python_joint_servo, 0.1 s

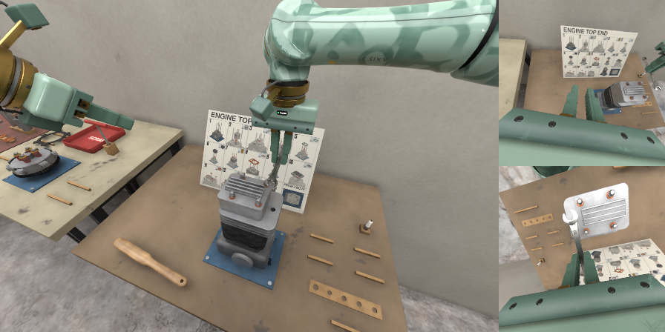R joints 127 19 -103 89 152 -108 121, 490 -64 322, -6 -1 -100, 34 94 -3, 10. L joints 100 70 -58 125 -115 88 -2, 492 236 405, 59 -40 -70, -57 -82 0, 15. Torso joints 266. Base. Head 0 41. Camera 180 1 569, 75 0 -66, 0 -100 0
right.servo_j([2.214, 0.326, -1.801, 1.545, 2.660, -1.884, 2.104])
right.gripper.move(0.010)
left.servo_j([1.742, 1.221, -1.006, 2.184, -2.001, 1.534, -0.040])
left.gripper.move(0.015)
torso.move(0.266)
base.move(0.000, 0.000, 0.000)
head.move(0.001, 0.722)

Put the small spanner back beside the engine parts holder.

right.servo_j([2.158, 0.485, -1.784, 1.820, 2.562, -1.814, 2.048])
right.gripper.move(0.000)
left.servo_j([1.743, 1.220, -1.006, 2.184, -2.003, 1.536, -0.039])
